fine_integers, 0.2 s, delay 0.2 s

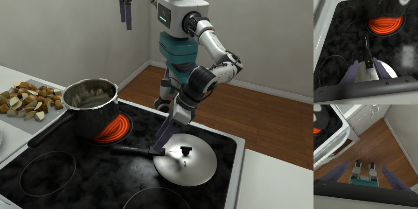R 371 30 277, 0 0 -100, 0 -100 0, 128. L 422 702 80, 46 -5 -89, -44 -88 -18, 56. Camera 594 1131 599, -28 -74 -62, -94 33 2
37104,3018,27654,-31404,-8,-5,12800,42217,70191,8015,-28947,7453,-7215,5644

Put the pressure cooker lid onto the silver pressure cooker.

37128,2987,27623,-31408,-3,0,12800,42917,69328,7423,-28871,7678,-7930,5644
